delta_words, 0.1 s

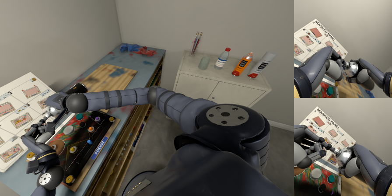R -417 424 291, -42 89 19, -83 -46 32, 32, tips 12 24 122, 19 75 124, 4 65 124, -12 70 121, -28 102 103. L -425 400 226, 1 -9 100, 97 25 2, 0, tips 21 -44 81, 17 -52 126, 6 -43 75, -10 -40 66, -22 -39 60. Base. Head -40 49. Camera 1497, 0 75 66, 100 0 0

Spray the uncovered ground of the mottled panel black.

R left 8 up 2 near 28 tipaway 1 ccw 1 close 15t506526493i501485498m501496498r500497499l500500500 L left 5 down 1 near 12 cw 1t501500500i499495501m500500500r500500500l500500500 B500500500 E499500
